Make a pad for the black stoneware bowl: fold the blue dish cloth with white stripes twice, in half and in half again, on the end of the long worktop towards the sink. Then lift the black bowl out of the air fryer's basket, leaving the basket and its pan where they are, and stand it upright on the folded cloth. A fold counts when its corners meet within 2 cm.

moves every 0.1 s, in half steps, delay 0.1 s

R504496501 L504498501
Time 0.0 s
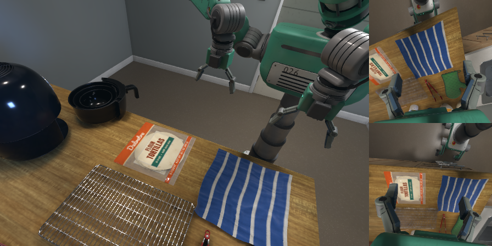C544 R531587392500600500584500446116e506519472 L579583333500600500584500446116e656501357

B499495504
B498482512
B496466523
B495454531
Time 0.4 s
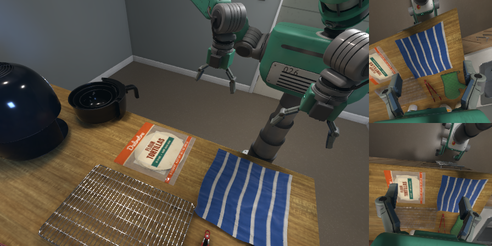C544 R531586391499600501585501448116e503519472 L580584333500600501585501448116e655501359

B495450534
B496456530
R495500503 L495498503 B496469521
hold
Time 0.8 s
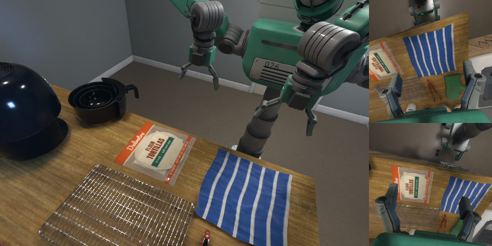C544 R515587395501600500590499456116e484520472 L569584342501600500590499456116e645501373

hold
hold
hold
hold
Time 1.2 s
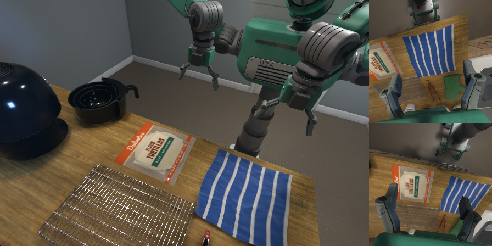C544 R518586393500600500590500457116e484517468 L573584340500600500590500457116e647500374

hold
hold
hold
hold
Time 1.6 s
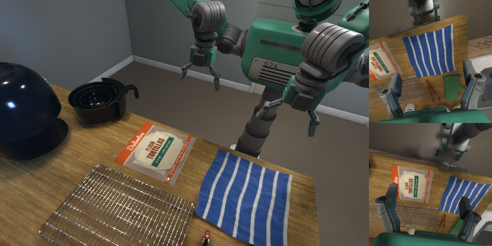C544 R517587394500600500590500457116e482519470 L572584341500600500590500457116e645501375

hold
hold
R515502484500494500500 L515504492500506502500 B500500500
R516512472500488500496 L515514486500514500496
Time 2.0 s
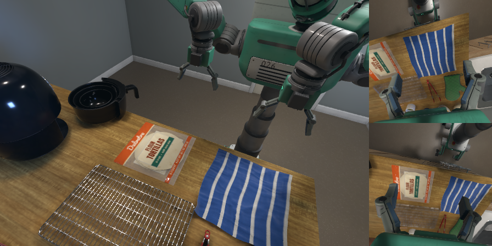C544 R517587394500600500590500457116e482519470 L571584341500600500590500456116e645501375

R518524455500478500500 L519528477500522500500
R521532442500472500487 L522538470500528500487
R529538433500468500500 L527544467500532500500
R531540433498464500476 L529544466500534500489
